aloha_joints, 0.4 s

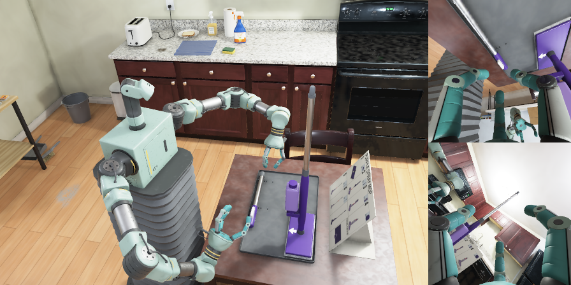R joints 75 41 -123 93 -89 -96 -86, 491 -94 1124, 21 76 62, 69 -56 45, 96, tips 0 -56 146, 48 28 146, -48 28 147. L joints 70 67 -73 90 -102 100 4, 459 363 991, -7 -44 -90, 96 22 -18, 45, tips 0 30 147, 26 -15 146, -27 -15 146. Torso joints 439. Base. Camera 941 -944 2166, -41 69 -59, 89 46 -8
[1.229, 1.171, -1.277, 1.572, -1.786, 1.740, 0.074, 0.32, 0.000, 0.030, 0.147, 0.026, -0.015, 0.146, -0.027, -0.015, 0.146, 1.306, 0.720, -2.151, 1.620, -1.547, -1.684, -1.508, 0.67, 0.000, -0.056, 0.146, 0.048, 0.028, 0.146, -0.048, 0.028, 0.147, 0.439, 0.000, 0.000, 0.000]

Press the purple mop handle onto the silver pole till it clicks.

[1.143, 1.082, -1.463, 1.609, -2.053, 1.709, 0.196, 0.32, 0.000, 0.030, 0.147, 0.026, -0.015, 0.146, -0.027, -0.015, 0.146, 1.306, 0.720, -2.151, 1.620, -1.548, -1.684, -1.508, 0.68, 0.000, -0.056, 0.146, 0.048, 0.028, 0.146, -0.048, 0.028, 0.147, 0.439, 0.000, 0.000, 0.000]
